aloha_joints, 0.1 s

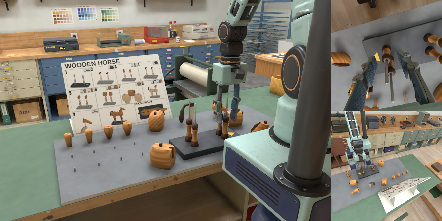R joints 22 17 16 133 -9 31 2, 369 -42 116, 0 0 -100, 0 100 0, 49. Torso joints 430. Base. Camera -340 495 479, 85 -37 -37, -41 -91 -2
[0.385, 0.300, 0.286, 2.323, -0.162, 0.536, 0.028, 0.36, 0.430, 0.000, 0.000, 0.000]

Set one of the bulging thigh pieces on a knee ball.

[0.388, 0.290, 0.290, 2.321, -0.156, 0.546, 0.023, 0.36, 0.430, 0.000, 0.000, 0.000]
